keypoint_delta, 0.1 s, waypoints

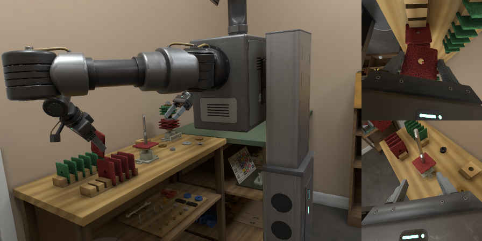R -60 230 1307, -66 64 -39, -51 0 86, 74. L -316 245 954, 29 79 54, -69 -22 69, 85. Base. Camera 418, -1 19 98, 100 6 0

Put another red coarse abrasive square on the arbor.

R500500500500501500500501500 L529439535521460523432527510 B500500500
